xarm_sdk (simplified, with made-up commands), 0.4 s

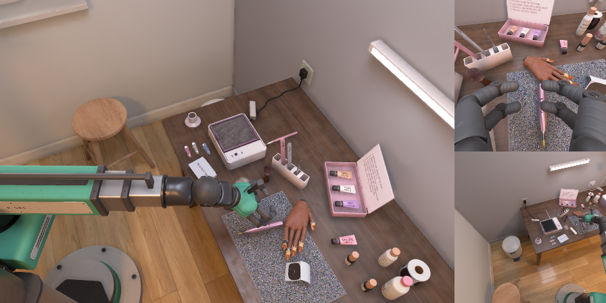R 138 -752 793, 24 -68 -69, -94 -34 0, 31, tips 18 -23 131, 18 23 130, -18 23 130, -18 -23 130. Camera -312 -657 1690, 58 3 -82, 6 -100 0
arm.set_servo_cartesian([138.5, -751.5, 793.2, 179.8, -46.0, -70.2])
arm.set_gripper_position(206)
arm.move_thumb(18.4, -23.3, 130.7)
arm.move_index(18.4, 23.3, 130.4)
arm.move_middle(-18.4, 23.2, 130.5)
arm.move_ring(-18.4, -22.8, 130.5)

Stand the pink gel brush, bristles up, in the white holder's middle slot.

arm.set_servo_cartesian([151.8, -752.7, 792.0, 179.8, -46.1, -70.2])
arm.set_gripper_position(188)
arm.move_thumb(18.4, -20.3, 130.7)
arm.move_index(18.4, 22.3, 130.4)
arm.move_middle(-18.4, 21.2, 130.5)
arm.move_ring(-18.4, -20.8, 130.5)
